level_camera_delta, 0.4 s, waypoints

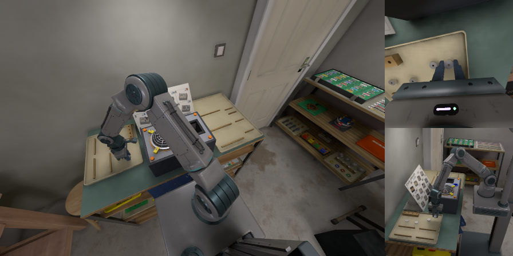R -379 693 355, 1 100 2, 32 2 -95, 22. Base. Camera 1599, 0 77 64, 100 0 0

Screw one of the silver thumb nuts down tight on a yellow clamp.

R582379501505450496494 B500500500
